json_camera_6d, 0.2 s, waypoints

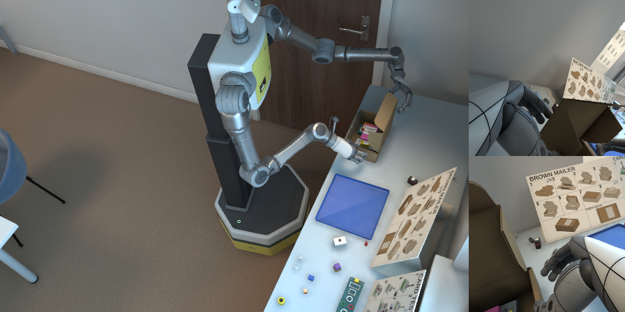R 571 -27 2083, 74 8 67, 44 69 -58, 39, tips 14 23 133, 25 79 135, 7 79 135, -12 79 131. L 731 -228 2110, -53 85 0, -74 -47 48, 52, tips 13 -14 134, 25 -83 135, 6 -83 135, -11 -83 131. Base. Camera 2587, -15 -59 -79
{"right": {"position": [0.571, -0.027, 2.083], "rotation": [0.506, -0.722, -0.472, 0.443, 0.687, -0.576], "gripper": 0.039, "thumb": [0.014, 0.023, 0.133], "index": [0.025, 0.079, 0.135], "middle": [0.007, 0.079, 0.135], "ring": [-0.012, 0.079, 0.131]}, "left": {"position": [0.731, -0.228, 2.110], "rotation": [-0.404, -0.256, -0.878, -0.745, -0.465, 0.479], "gripper": 0.052, "thumb": [0.013, -0.014, 0.134], "index": [0.025, -0.083, 0.135], "middle": [0.006, -0.083, 0.135], "ring": [-0.011, -0.083, 0.131]}, "base": [0.000, 0.000, 0.000]}

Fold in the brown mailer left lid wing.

{"right": {"position": [0.571, -0.020, 2.094], "rotation": [0.513, -0.731, -0.450, 0.444, 0.674, -0.590], "gripper": 0.057, "thumb": [0.011, 0.005, 0.134], "index": [0.025, 0.079, 0.135], "middle": [0.007, 0.079, 0.135], "ring": [-0.012, 0.079, 0.131]}, "left": {"position": [0.727, -0.223, 2.106], "rotation": [-0.425, -0.262, -0.866, -0.692, -0.522, 0.498], "gripper": 0.048, "thumb": [0.013, -0.017, 0.134], "index": [0.025, -0.082, 0.135], "middle": [0.006, -0.082, 0.135], "ring": [-0.011, -0.080, 0.131]}, "base": [0.000, 0.000, 0.000]}
